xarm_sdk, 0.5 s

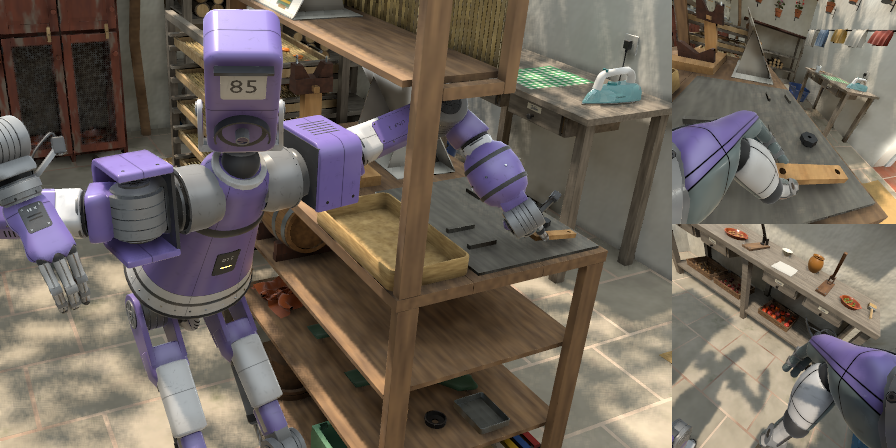R 239 -367 258, -18 18 -97, 98 5 -17, 80, tips 15 -1 124, 21 95 125, 4 94 125, -12 95 122. L 227 735 48, 10 74 -67, 99 -14 -1, 10, tips 16 -28 124, 15 -63 125, 7 -44 64, -10 -43 57. Base. Camera 1271 -635 864, -72 53 -44, 57 82 5
right.set_servo_cartesian([239.0, -366.7, 258.5, -169.8, -10.9, 91.1])
right.set_gripper_position(711)
right.move_thumb(15.1, -0.9, 124.5)
right.move_index(20.8, 94.5, 125.4)
right.move_middle(4.0, 94.2, 125.4)
right.move_ring(-12.4, 95.4, 121.7)
left.set_servo_cartesian([227.0, 734.8, 48.1, -179.0, -48.2, 81.0])
left.set_gripper_position(92)
left.move_thumb(15.6, -28.3, 124.2)
left.move_index(15.2, -63.0, 125.0)
left.move_middle(6.7, -44.2, 64.1)
left.move_ring(-10.3, -42.5, 57.2)
base.move(0.0, 0.0, 0.0)

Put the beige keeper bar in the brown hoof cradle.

right.set_servo_cartesian([239.0, -366.9, 258.4, -169.7, -10.9, 91.0])
right.move_thumb(15.3, -0.9, 124.7)
right.move_index(21.1, 94.7, 125.6)
right.move_middle(4.0, 94.1, 125.4)
right.move_ring(-12.5, 95.2, 121.7)
left.set_servo_cartesian([272.0, 735.5, 96.0, -180.7, -67.7, 76.3])
left.set_gripper_position(0)
left.move_thumb(16.9, -37.0, 122.1)
left.move_index(16.6, -54.2, 123.3)
left.move_middle(6.7, -45.2, 63.1)
left.move_ring(-10.3, -43.5, 56.1)
